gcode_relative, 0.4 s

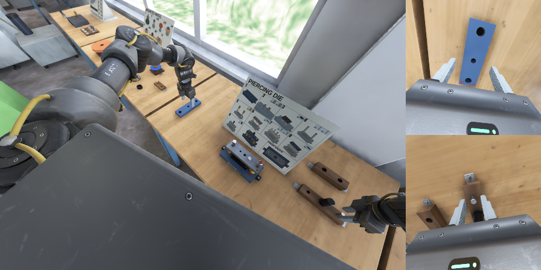R 388 -448 65, 0 0 -100, -95 31 0, 34. L 617 416 62, 0 0 -100, -30 -95 0, 78. Base. Camera 111 33 676, 46 25 -85, 48 -88 0

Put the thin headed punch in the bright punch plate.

T1 G91 G1 X-0.3 Y0.7 Z-0.9 A0.0 B0.0 C0.0 S0.0
